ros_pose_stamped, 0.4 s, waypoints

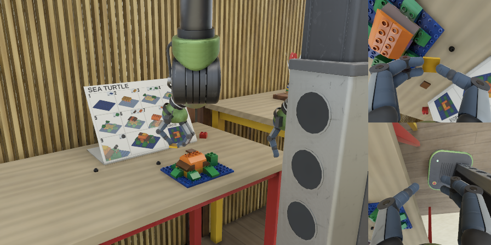R 241 -161 77, -1 0 -100, -98 -18 1, 42, tips 0 -30 145, 12 30 147, -12 29 146. L 482 108 73, -1 0 -100, 72 70 0, 21, tips 0 20 129, 12 -18 130, -12 -18 131. Base. Camera -451 475 438, 88 -38 -27, -40 -92 -1
right_pose: {position: {x: 0.2410, y: -0.1614, z: 0.0769}, orientation: {x: 0.768, y: -0.640, z: -0.003, w: 0.001}}
right_gripper: {position: 0.0422}
right_thumb: {thumb_x: 0.0000, thumb_y: -0.0300, thumb_z: 0.1451}
right_index: {index_x: 0.0115, index_y: 0.0296, index_z: 0.1468}
right_middle: {middle_x: -0.0115, middle_y: 0.0291, middle_z: 0.1465}
left_pose: {position: {x: 0.4823, y: 0.1082, z: 0.0731}, orientation: {x: -0.388, y: -0.922, z: 0.001, w: 0.003}}
left_gripper: {position: 0.0212}
left_thumb: {thumb_x: 0.0000, thumb_y: 0.0199, thumb_z: 0.1287}
left_index: {index_x: 0.0115, index_y: -0.0184, index_z: 0.1301}
left_middle: {middle_x: -0.0115, middle_y: -0.0183, middle_z: 0.1308}
base: {forward: 0.0000, left: 0.0000, turn_left: 0.000}

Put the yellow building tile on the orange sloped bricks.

right_pose: {position: {x: 0.2411, y: -0.1615, z: 0.0768}, orientation: {x: 0.768, y: -0.640, z: -0.003, w: 0.001}}
right_gripper: {position: 0.0428}
right_thumb: {thumb_x: 0.0000, thumb_y: -0.0299, thumb_z: 0.1451}
right_index: {index_x: 0.0115, index_y: 0.0297, index_z: 0.1468}
right_middle: {middle_x: -0.0115, middle_y: 0.0292, middle_z: 0.1464}
left_pose: {position: {x: 0.4081, y: 0.0689, z: 0.0849}, orientation: {x: -0.616, y: -0.788, z: 0.003, w: 0.002}}
left_gripper: {position: 0.0062}
left_thumb: {thumb_x: 0.0000, thumb_y: 0.0170, thumb_z: 0.1275}
left_index: {index_x: 0.0115, index_y: -0.0167, index_z: 0.1295}
left_middle: {middle_x: -0.0115, middle_y: -0.0163, middle_z: 0.1301}
base: {forward: -0.0001, left: -0.0001, turn_left: 0.000}
